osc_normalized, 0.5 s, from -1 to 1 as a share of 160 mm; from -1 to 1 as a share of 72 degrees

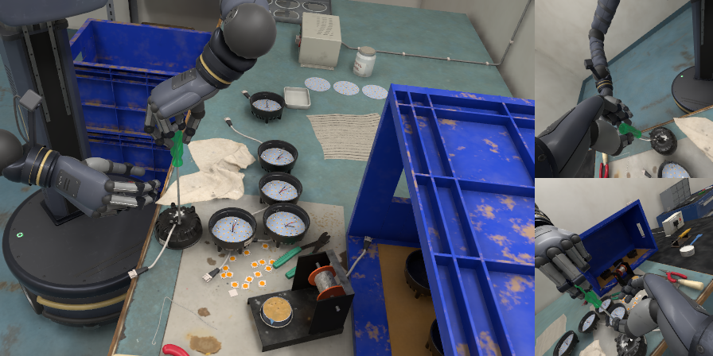R 588 -84 182, 8 92 -40, 100 -8 2, 34, tips 15 22 125, 24 71 125, 6 72 125, -10 40 66, -21 39 59. L 595 -21 248, 0 0 -100, 56 83 0, 10, tips 17 -34 124, 24 -59 125, 5 -59 124, -10 -43 56, -22 -41 51. Camera 1139 -360 743, -52 53 -67, 65 75 9

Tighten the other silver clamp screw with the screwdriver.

[0.023, 0.252, 0.118, 0.258, -0.011, -0.005, 0.36, 0.000, 0.026, -0.004, 0.000, -0.015, 0.000, 0.000, -0.015, 0.000, 0.000, 0.000, 0.008, 0.000, 0.000, 0.000, 0.000, 0.000, 0.000, 0.000, 0.000, 0.000, 1.00, -0.012, 0.004, 0.001, 0.000, 0.000, 0.000, 0.000, 0.000, 0.000, 0.000, 0.000, 0.000, 0.000, 0.000, 0.000]
